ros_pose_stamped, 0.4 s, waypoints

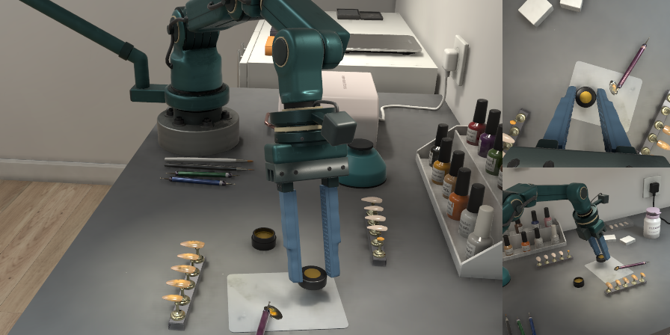R 442 210 41, 33 12 -94, 35 -94 0, 31. Camera 971 194 406, -90 -9 -42, -10 99 0
pose: {position: {x: 0.4420, y: 0.2095, z: 0.0411}, orientation: {x: -0.969, y: -0.174, z: -0.174, w: 0.030}}
gripper: {position: 0.0307}

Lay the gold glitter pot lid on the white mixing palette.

pose: {position: {x: 0.4478, y: 0.2121, z: 0.0171}, orientation: {x: -0.969, y: -0.169, z: -0.178, w: 0.033}}
gripper: {position: 0.0209}
